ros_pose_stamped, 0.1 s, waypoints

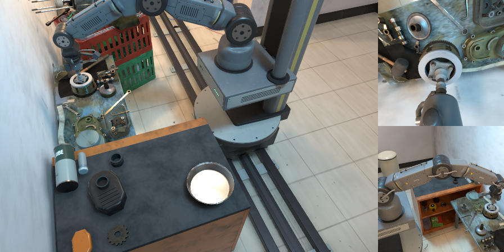R 677 -161 157, 0 0 -100, 0 100 0, 0. Base. Camera 575 857 946, -22 -60 -77, -94 35 0
pose: {position: {x: 0.6773, y: -0.1612, z: 0.1567}, orientation: {x: 0.000, y: -1.000, z: 0.000, w: 0.001}}
gripper: {position: 0.0000}
base: {forward: 0.0000, left: 0.0000, turn_left: 0.000}

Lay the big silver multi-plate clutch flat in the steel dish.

pose: {position: {x: 0.6761, y: -0.1606, z: 0.1623}, orientation: {x: 0.000, y: -1.000, z: 0.000, w: 0.000}}
base: {forward: 0.0001, left: 0.0004, turn_left: 0.000}
